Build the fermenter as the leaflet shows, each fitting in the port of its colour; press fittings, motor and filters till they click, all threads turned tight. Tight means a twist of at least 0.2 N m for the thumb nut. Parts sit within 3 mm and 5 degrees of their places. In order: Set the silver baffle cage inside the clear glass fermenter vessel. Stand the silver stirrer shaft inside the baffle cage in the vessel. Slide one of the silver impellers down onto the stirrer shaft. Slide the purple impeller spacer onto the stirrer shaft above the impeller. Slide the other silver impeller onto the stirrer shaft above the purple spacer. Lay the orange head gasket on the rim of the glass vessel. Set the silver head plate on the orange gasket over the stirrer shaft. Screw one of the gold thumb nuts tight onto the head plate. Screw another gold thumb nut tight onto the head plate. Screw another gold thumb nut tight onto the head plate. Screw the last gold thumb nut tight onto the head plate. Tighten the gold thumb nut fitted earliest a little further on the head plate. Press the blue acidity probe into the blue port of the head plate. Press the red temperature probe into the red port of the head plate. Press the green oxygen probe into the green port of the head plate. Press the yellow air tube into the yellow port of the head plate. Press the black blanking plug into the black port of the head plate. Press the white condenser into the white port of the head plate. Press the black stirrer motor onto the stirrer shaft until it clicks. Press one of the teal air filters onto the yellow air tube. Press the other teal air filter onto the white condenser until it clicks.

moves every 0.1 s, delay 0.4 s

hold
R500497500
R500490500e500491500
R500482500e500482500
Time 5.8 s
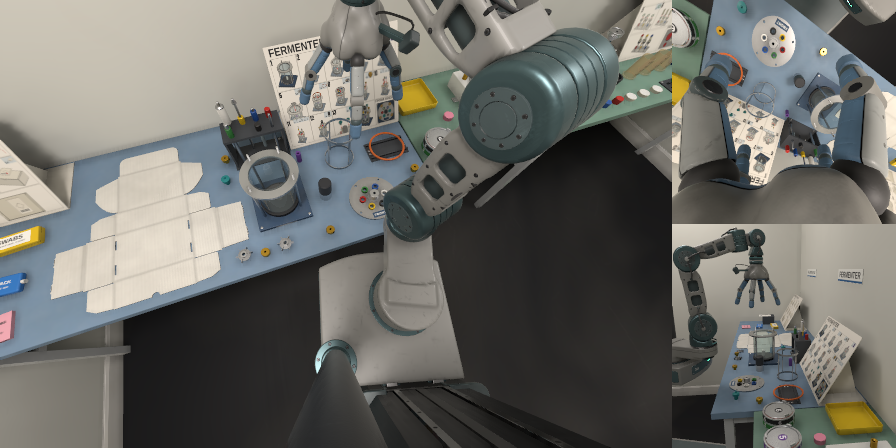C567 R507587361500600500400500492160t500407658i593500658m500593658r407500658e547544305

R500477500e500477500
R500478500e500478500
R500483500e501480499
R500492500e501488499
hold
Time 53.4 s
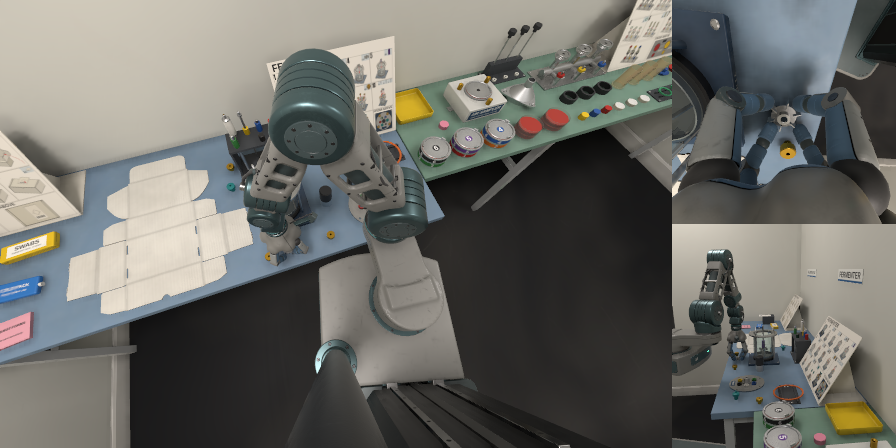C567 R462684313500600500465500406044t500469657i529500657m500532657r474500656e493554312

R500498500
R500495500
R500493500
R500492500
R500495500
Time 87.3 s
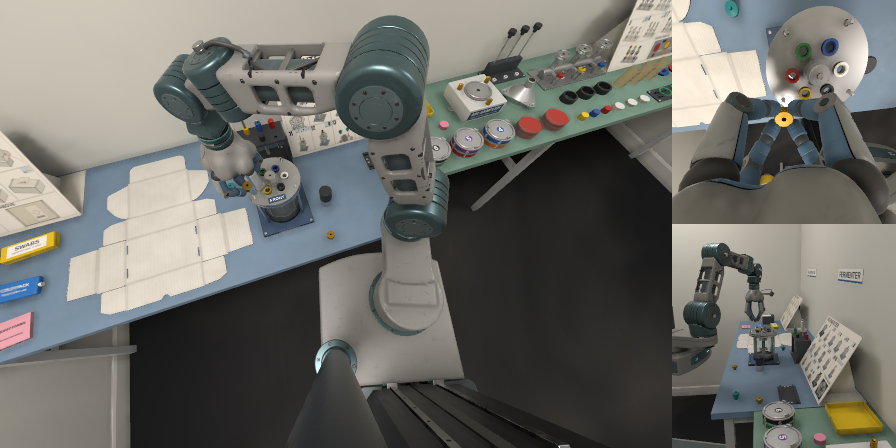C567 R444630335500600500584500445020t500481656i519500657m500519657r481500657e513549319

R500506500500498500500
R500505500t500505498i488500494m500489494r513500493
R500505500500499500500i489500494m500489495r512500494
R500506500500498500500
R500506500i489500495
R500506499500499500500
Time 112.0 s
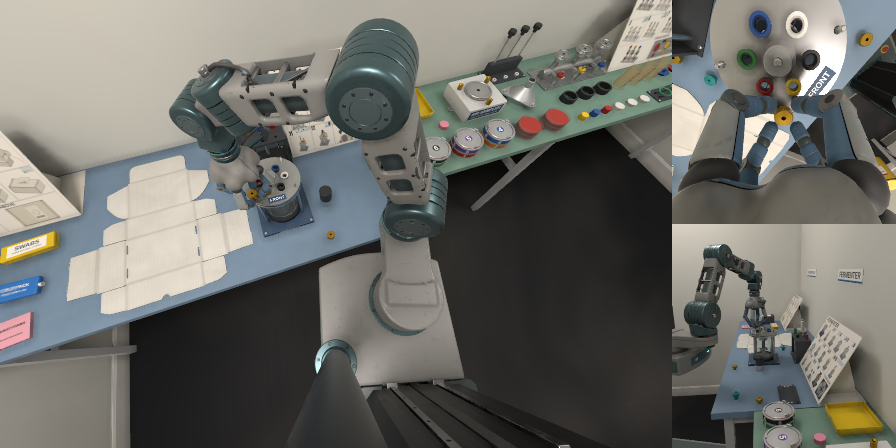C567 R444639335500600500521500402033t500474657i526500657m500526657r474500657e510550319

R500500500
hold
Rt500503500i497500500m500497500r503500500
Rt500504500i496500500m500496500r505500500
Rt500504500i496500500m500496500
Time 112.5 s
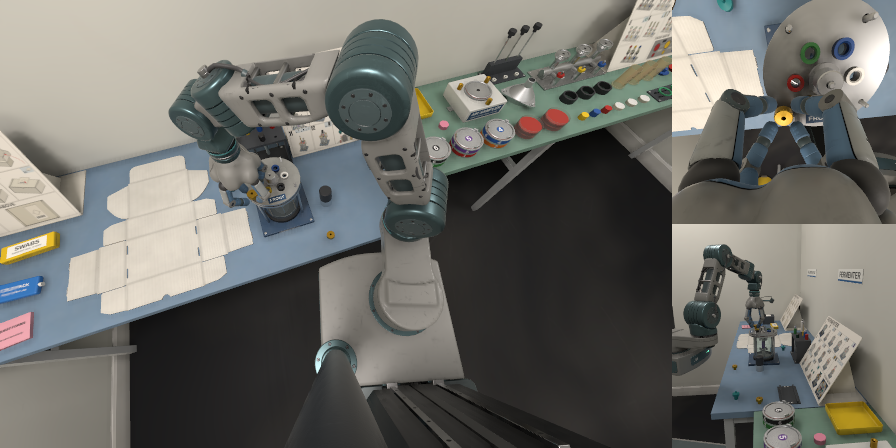C567 R444640335500600500585500448033t500474657i526500657m500526657r474500657e510551319

Rt500504500i496500500m500496500r505500500
Rt500504500i496500500m500496500r505500500
Rt500499500i499500500m500495500r500500499
Rt500504498i494500497m500494497r507500497
Rt500510495i486500493m500486493r515500492
Rt500516492i478500488m500479488r523500488
R500499500500511500500m500479488
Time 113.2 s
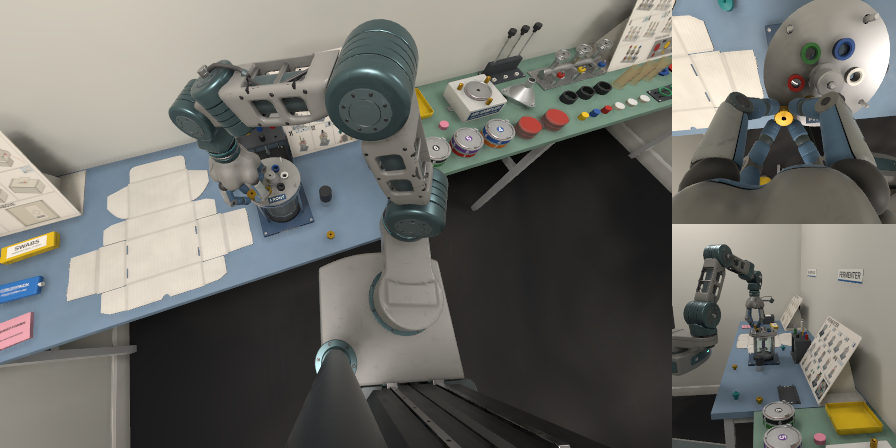C567 R444639335500600500585500447023t500479658i521500658m500521658r479500658e510551319

R500499500500525501500t500514493
R500499500500540501500
R500499500500550500500
R500499500500556500500
R500499500500557500500
R501499500500557500500
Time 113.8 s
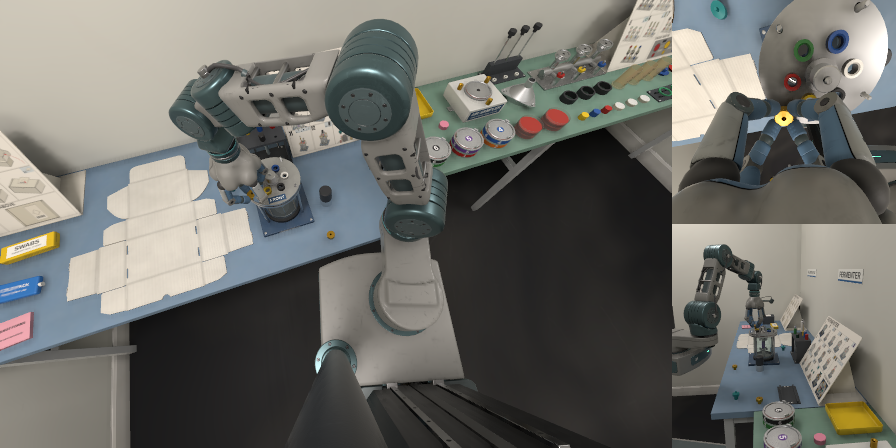C567 R444640335500600500575500434020t500480656i520500657m500519657r481500657e510550319

R500499500500557500500e502501500
R500498500500558500500
R501498500500558500500
R501499500500557499500
R501499500500557500500
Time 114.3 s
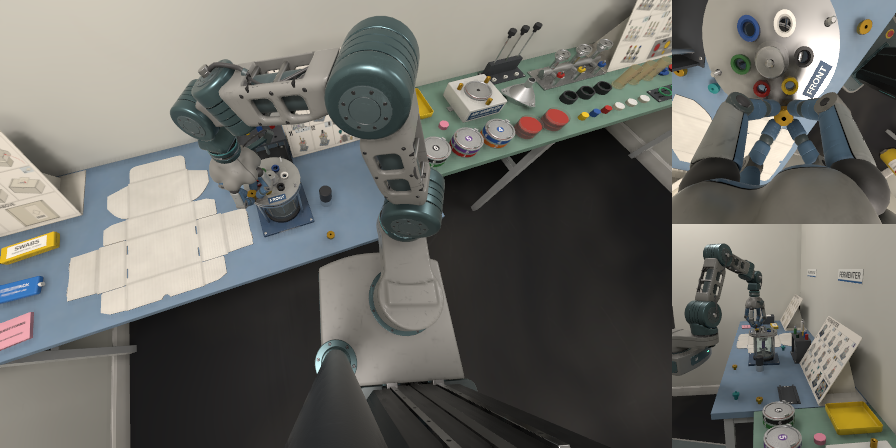C567 R444640335500600500487500401020t500480656i519500657m500519657r481500657e510550319

R501498500500557500500
R501498500500557500500
R501499500500557500500
R501498499500558500500
R501498499500558500500
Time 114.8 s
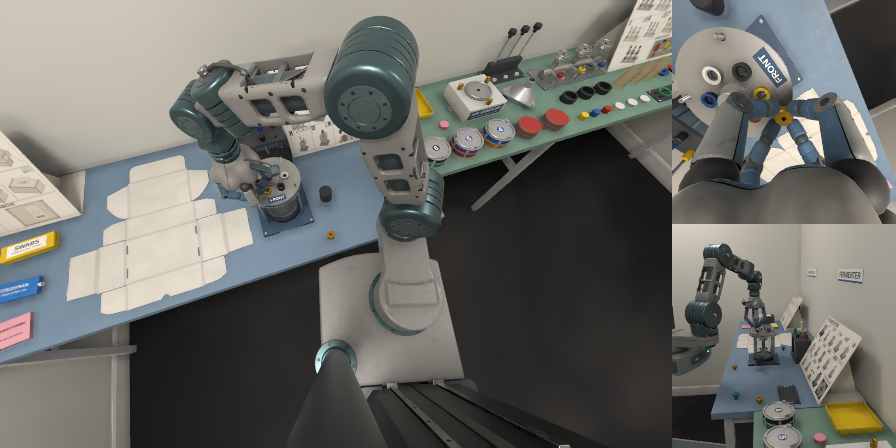C567 R444640335500600500408500462020t500480656i519500657m500519657r481500657e510549319

R500498499500557500500
R501498499500557500500e501501501
R501498499500557500500
R501498499500557501500
R500498499500557500500
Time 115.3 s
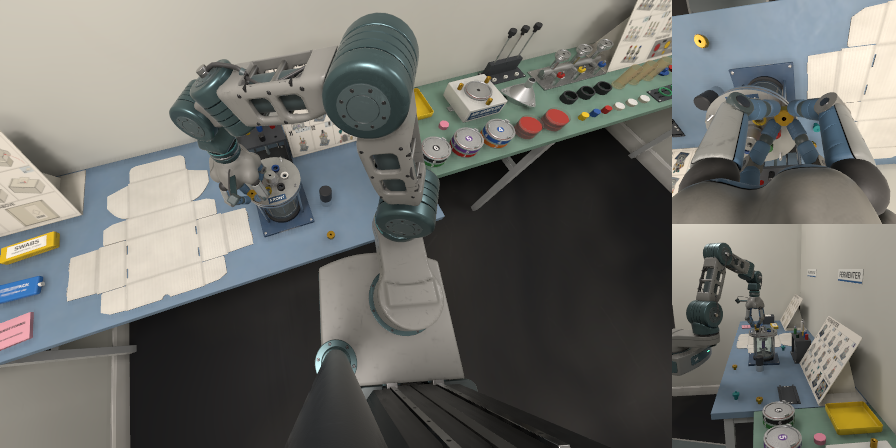C567 R444640335500600500421500561020t500480656i520500657m500519657r481500657e510549318

R500498500500557500500
R500498499500557500500
R500498499500558501500
R500498500500558500500
R500498500500557500500
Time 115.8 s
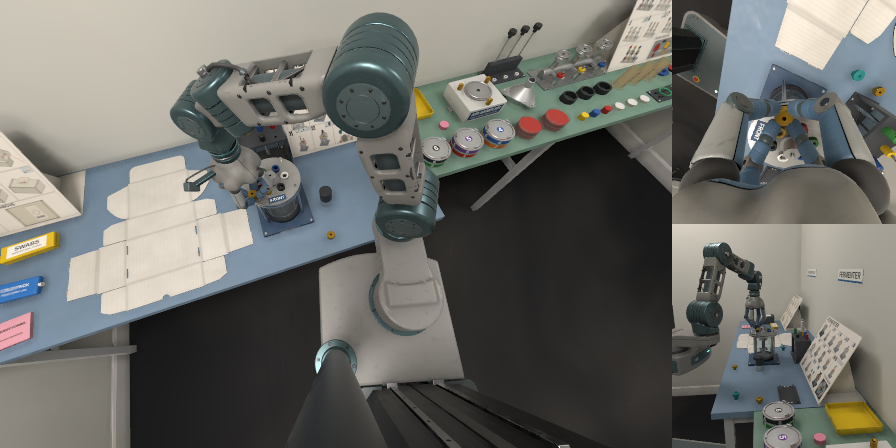C567 R444640335500600500512500599020t500480656i520500657m500519657r481500657e509549318

R500498500501555500500
R500498500501539500500
R500498500500517500500
hold
Rt500512494i481499490m500481489r520499489
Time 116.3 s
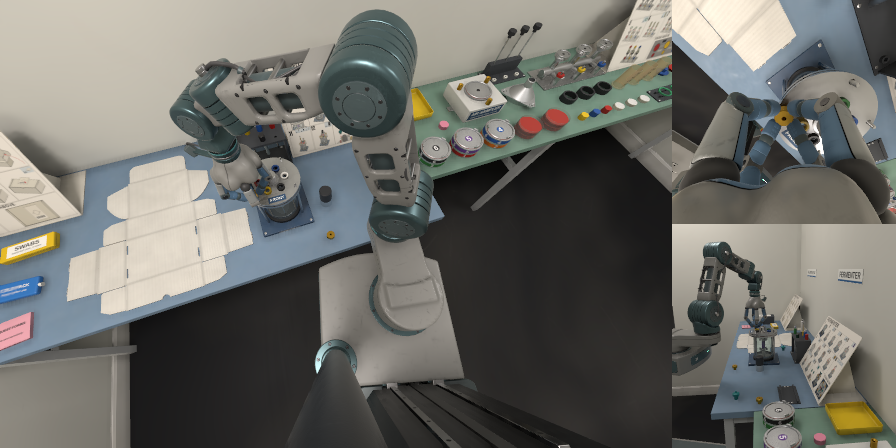C567 R444640335500600500592500539020t500480656i519500657m500519657r481500657e509548318

Rt500511495i483499491m500482490r518499490
Ri483499491r518499490
Ri483499491r518499490
R500497500
R500496500
Ri482499491m500481490r519499490
Rt500513494i480499489m500479488r522499488
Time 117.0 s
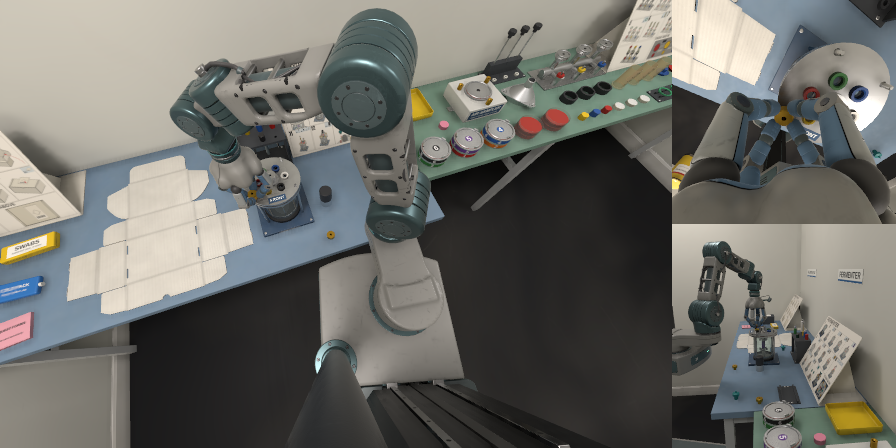C567 R444640335500600500600500506020t500480657i520500657m500519657r481500657e509547317

Ri480499489r522499488
R500500500i480499489r522499488
Ri480499489r522499488
hold
hold
R500500500
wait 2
Ri480499489r521499488
Rt500510495i484499492m500483491r517499491
R500498500500497500500t500504498i494500497m500493497r507500497
R500496500500492500500t500499500i501500500m500501500r499500500
R500496500500481500500t500497500i503500500m500503500r497500500
R500497500500469500500t500496500i504500500m500504500r496500500
R501499500500458500500t500497500
R501501500500451500500i502500500
R500500500500448500500t500499500i501500500m500502500r498500500
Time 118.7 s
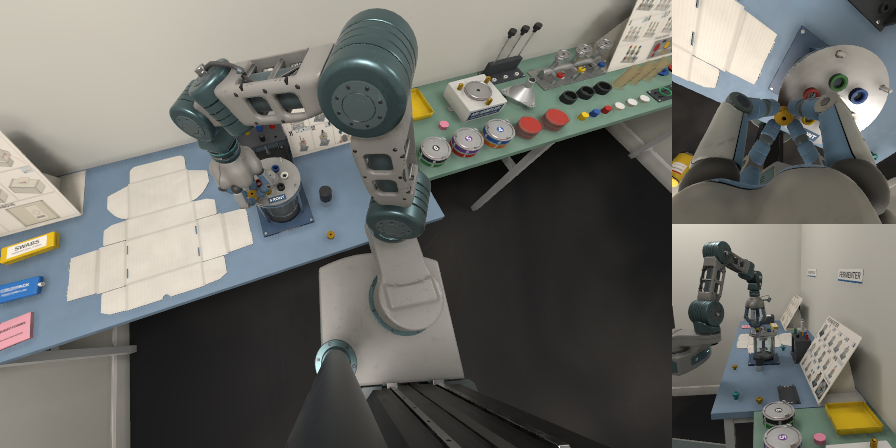C567 R444640335500600500599500511022t500479657i521500657m500520657r479500657e509547317

R500500500500447500500i501500500
R500500500500447500500t500499500
R500500500500446500500m500501500r499500500
R500500500500446500500i501500500
R501500500500447499500
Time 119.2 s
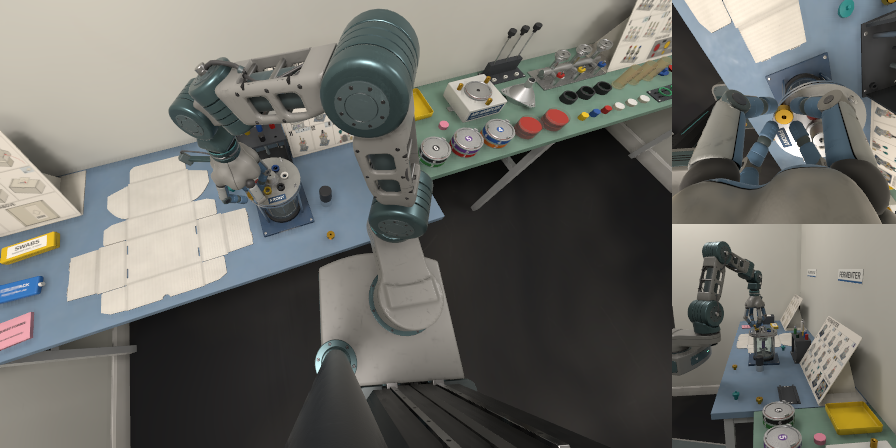C567 R444639335500600500565500576030t500475657i525500657m500524657r475500657e509548318

R501500500500447499500
R500500499500447500500
R499500500499447500500
R500500500500447500500
R500500501500447500500
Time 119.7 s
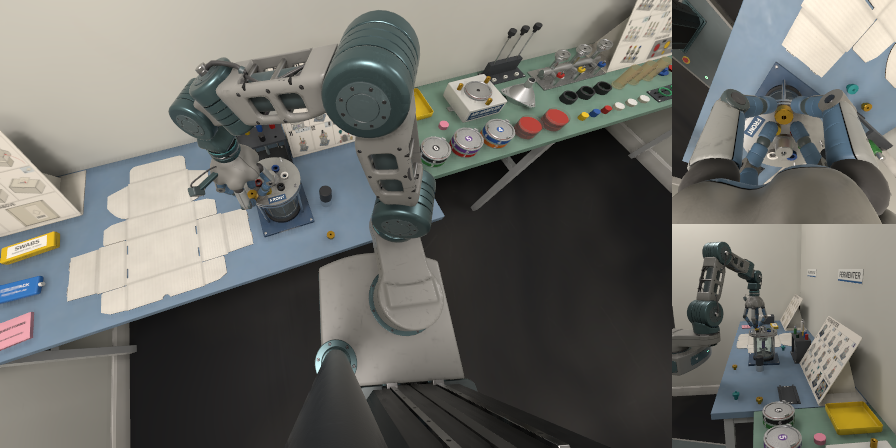C567 R444639335500600500473500596033t500474657i526500657m500526657r474500657e509548318

R501500500500449500500
R500500500500466500500
hold
R500499500500498500500
hold
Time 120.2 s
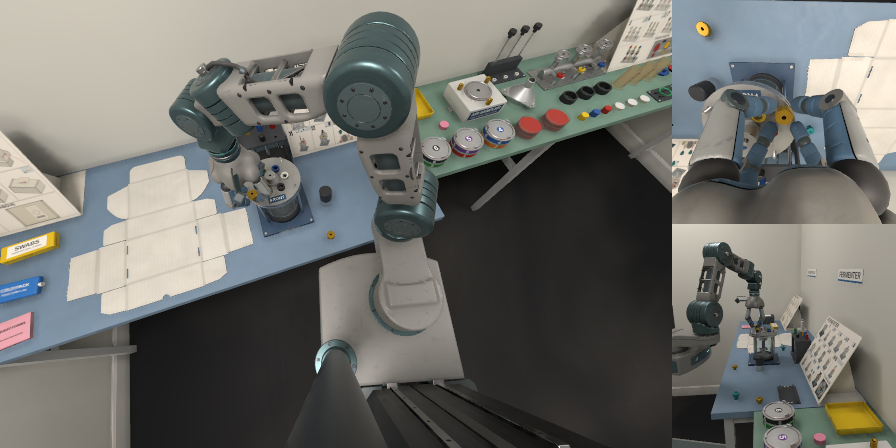C567 R444639335500600500405500532033t500474657i526500657m500526657r474500657e510548318

R500500500t500504500i496500500m500496500r505500500
Rm500495500
Rt500504500r505500500
Rt500504500i496500500m500495500r505500500
Rt500504500i496500500m500495500r505500500
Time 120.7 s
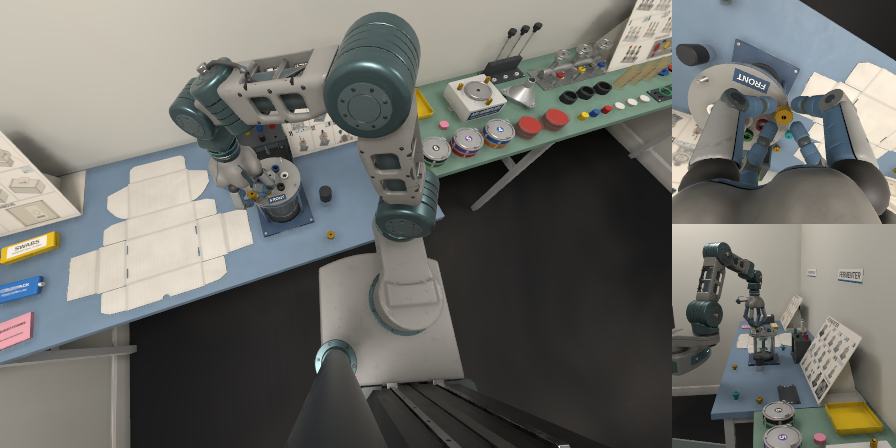C567 R444639335500600500400500502033t500474657i526500657m500526657r474500657e510549318

Rt500499501m500500499r500500499
Rt500502499i497500499m500495498r505500498
Rt500508496i489500494m500487493r514500493
Rt500511494i485500492m500483492r518500491
Rt500510495
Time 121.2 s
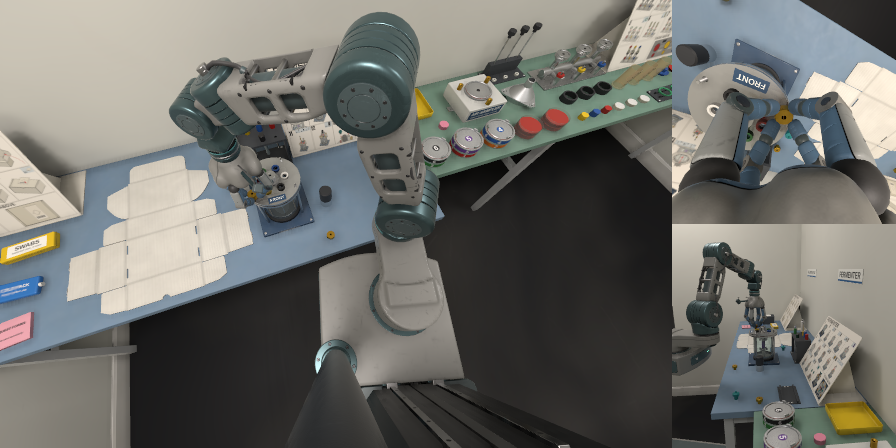C567 R444639335500600500400500503022t500479658i521500657m500521658r479500658e510549318

R500499500500501500500
R500499500500512500500r516500492
R500500500500527500500
R500500500500542500500i485500493m500483492r517500492
R500500500500552500500t500511495i483500491m500481490r519500490e500501501
R501500500500557500500t500513494i481500490m500479489r522500489
R501500499500559500500t500513493i480500489m500479488r523500487
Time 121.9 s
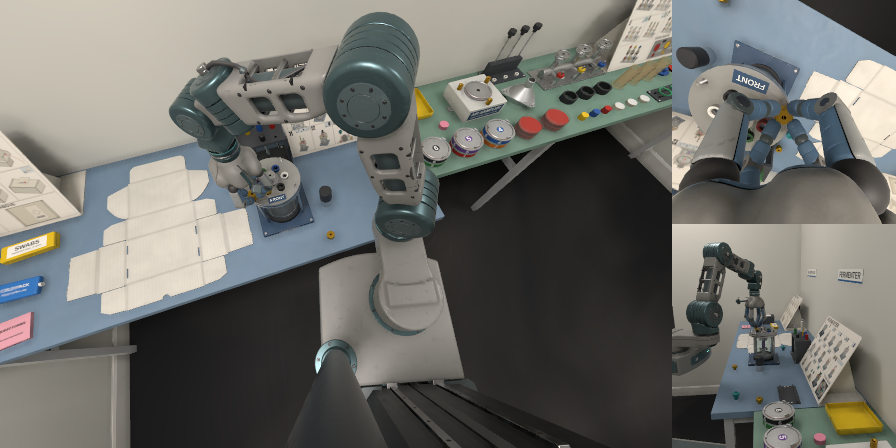C567 R444639335500600500400500509020t500481657i519500657m500519657r481500657e510548318

R500500499500560500500m500478488r522500488
R501500500500559500500
R501500500500559500500
R500500500500559500500
R501500500500559500500
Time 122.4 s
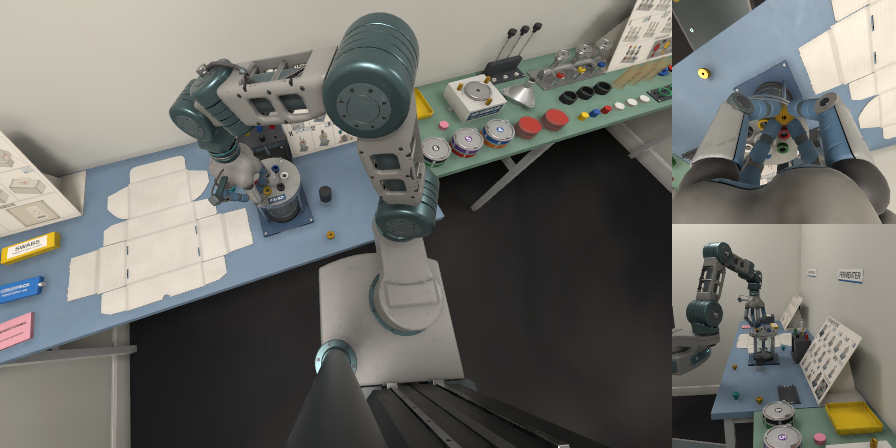C567 R444639335500600500447500585019t500481656i519500657m500519657r481500657e510549318

R501500499500559500500
R500500500500559500500
R500500500500557500500
R501500499500538500500e501501500
R501500500500515500500
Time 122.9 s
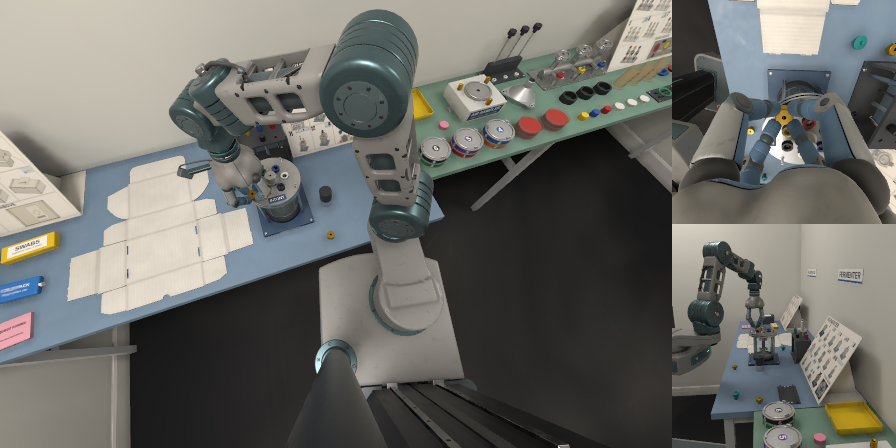C567 R444639335500600500550500587019t500481656i519500657m500519657r481500657e509548318

hold
hold
Rt500507497i488500494m500488494r513500494
Rt500501500i499500500m500499500r501500500
Rt500498500i502500500m500502500r498500500
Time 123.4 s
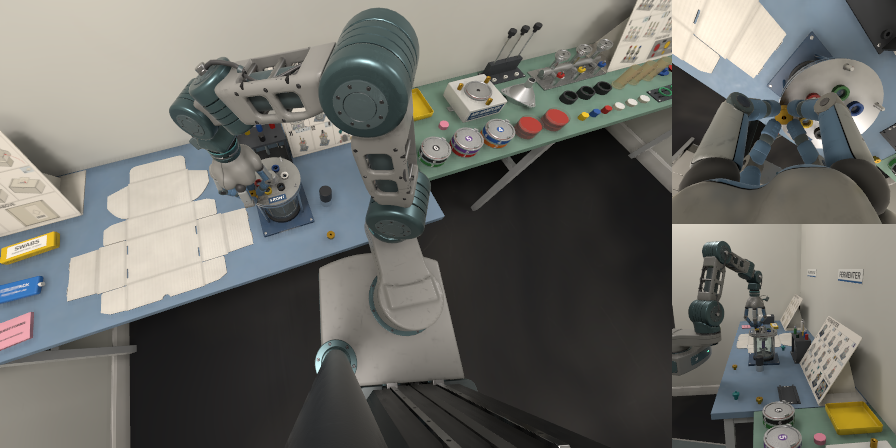C567 R444639335500600500596500528019t500481656i519500656m500519657r481500657e509547317

Rt500496500i504500500m500504500r496500500
R500500499t500494500i505500500m500506500r493500500
Rt500494500i506500500m500506500r493500500
Rt500497500i504500500r496500499
Rr498500499
R501492501t500500501
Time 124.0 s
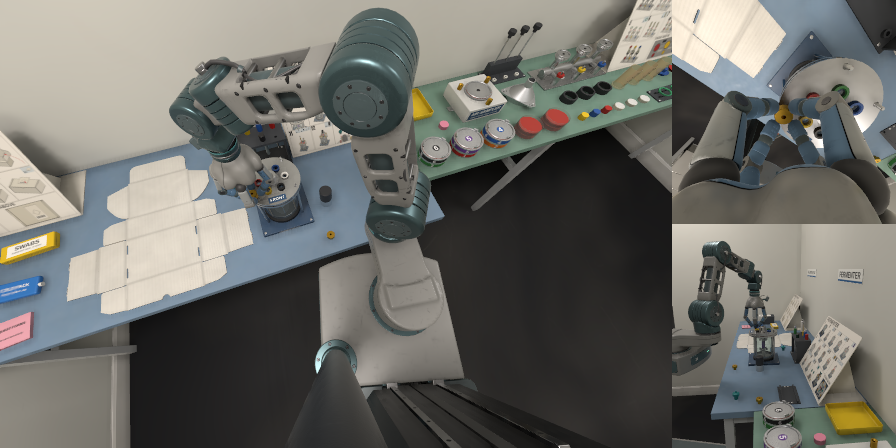C567 R444639335500600500596500528026t500477657i523500657m500522657r478500658e509547317

R502478501
R510467504500497500500
R526466510500489500500r500500501
R542476517500481500500
R553493520500474499500
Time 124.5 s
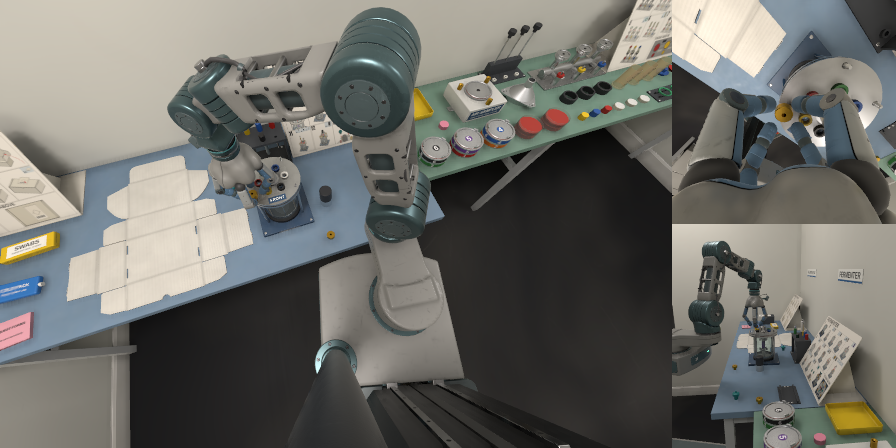C567 R445637335500600500596500528035t500473657i527500657m500527657r472500657e509547317

R556507521500470499500
R557514522500468499500
R557515522500468500500
R556516521500468500500
R556516521500467499500
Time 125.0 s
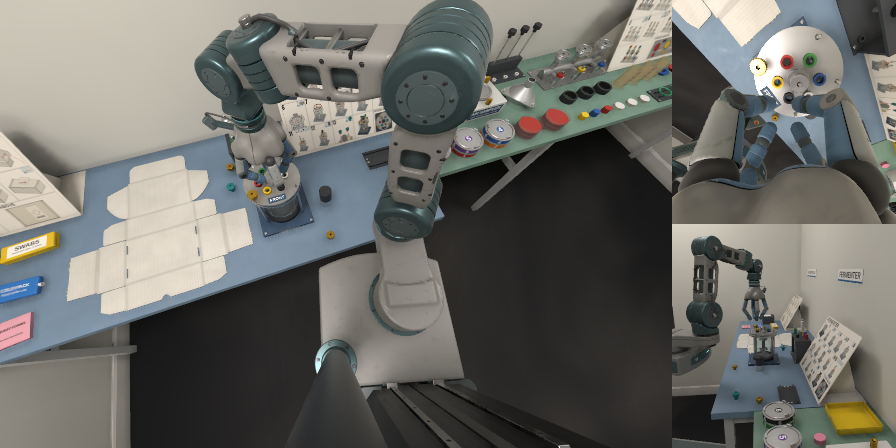C567 R463626342500600500583500556036t500473658i527500657m500527657r472500658e526544316

R556516521500467499500
R556516521500468500500
R556516522500468500500
R556516522500468499500
R556516521500468499500
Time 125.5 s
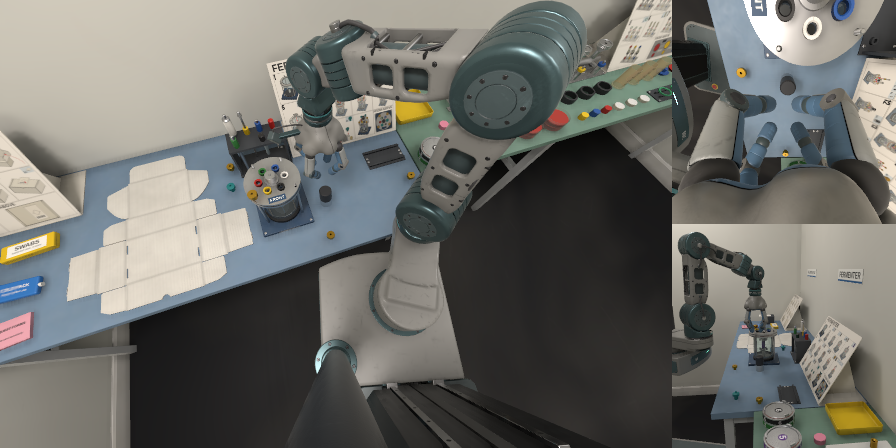C567 R493634354500600500538500593036t500473658i527500657m500527657r472500658e545543313

R556516521500468500500
R557516521500467500500
R556516522501467499500
R555517522501468499500
R554519521500468500500
